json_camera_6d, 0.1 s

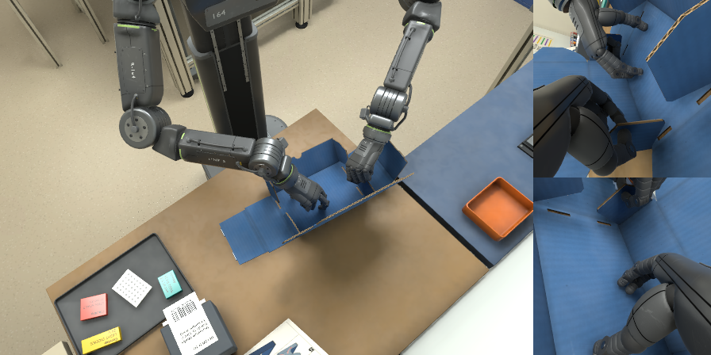R 105 58 1012, 7 48 88, 93 29 -23, 63, tips 12 0 104, 20 77 106, 6 75 105, -8 34 55, -18 33 49. L 238 11 982, 27 77 58, 82 -50 28, 0, tips 14 -31 90, 16 -42 92, 5 -38 53, -8 -35 47, -18 -35 43. Base. Camera 938, -6 -47 -88
{"right": {"position": [0.105, 0.058, 1.012], "rotation": [0.364, -0.828, 0.426, 0.929, 0.290, -0.229], "gripper": 0.063, "thumb": [0.012, 0.000, 0.104], "index": [0.020, 0.077, 0.106], "middle": [0.006, 0.075, 0.105], "ring": [-0.008, 0.034, 0.055], "little": [-0.018, 0.033, 0.049]}, "left": {"position": [0.238, 0.011, 0.982], "rotation": [-0.506, -0.398, 0.765, 0.820, -0.497, 0.284], "gripper": 0.000, "thumb": [0.014, -0.031, 0.090], "index": [0.016, -0.042, 0.092], "middle": [0.005, -0.038, 0.053], "ring": [-0.008, -0.035, 0.047], "little": [-0.018, -0.035, 0.043]}, "base": [0.000, 0.000, 0.000]}

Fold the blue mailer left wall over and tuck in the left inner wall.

{"right": {"position": [0.104, 0.065, 1.024], "rotation": [0.365, -0.828, 0.425, 0.929, 0.295, -0.224], "gripper": 0.066, "thumb": [0.013, 0.000, 0.105], "index": [0.020, 0.079, 0.105], "middle": [0.006, 0.078, 0.105], "ring": [-0.008, 0.034, 0.055], "little": [-0.018, 0.033, 0.049]}, "left": {"position": [0.232, 0.007, 0.996], "rotation": [-0.493, -0.378, 0.784, 0.824, -0.492, 0.281], "gripper": 0.000, "thumb": [0.018, -0.050, 0.077], "index": [0.020, -0.024, 0.076], "middle": [0.005, -0.038, 0.053], "ring": [-0.008, -0.035, 0.047], "little": [-0.018, -0.035, 0.043]}, "base": [0.000, 0.000, 0.000]}
